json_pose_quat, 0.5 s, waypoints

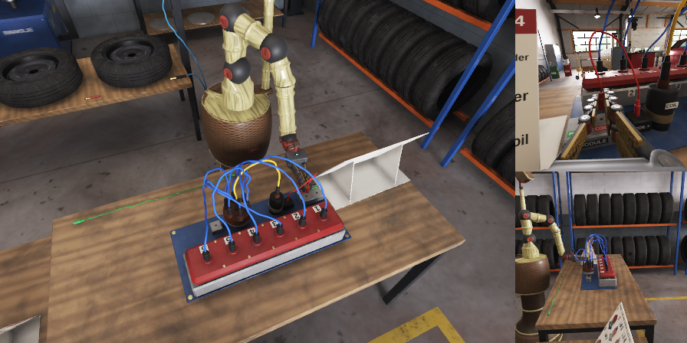R 605 46 89, 96 -26 -8, -26 -97 -1, 11. Base. Camera 1192 -509 1059, -58 32 -75, 46 89 1
{"arm": {"position": [0.605, 0.046, 0.089], "rotation": [0.084, 0.728, -0.102, 0.673], "gripper": 0.011}, "base": [0.000, 0.000, 0.000]}

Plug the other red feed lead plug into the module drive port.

{"arm": {"position": [0.606, 0.046, 0.084], "rotation": [0.080, 0.747, -0.106, 0.652], "gripper": 0.000}}
